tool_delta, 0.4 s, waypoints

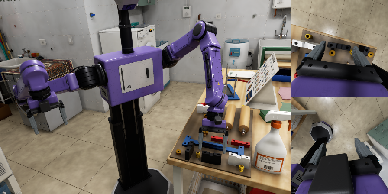R -398 391 663, 0 100 0, -86 0 -52, 94. L 235 580 694, -15 91 -38, -93 0 36, 86. Base. Camera 661, -4 42 91, 100 9 0

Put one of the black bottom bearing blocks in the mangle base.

R500500500 L488500528500500500500 B500500500
